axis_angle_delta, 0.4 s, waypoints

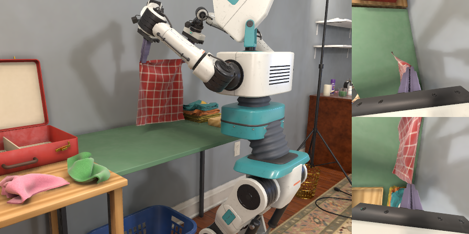R 565 -136 387, 42 4 -91, 91 -5 42, 2. L 577 150 387, 42 -7 -91, 90 -10 42, 2. Base. Camera -621 1139 421, 69 -70 -20, -71 -70 0

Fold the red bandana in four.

right position: 0.0 0.0 0.0; rotation: -0.06 -0.99 -0.15 0.2; gripper: 0.0
left position: 0.0 0.0 0.0; rotation: 0.42 -0.43 -0.80 0.2; gripper: 0.0
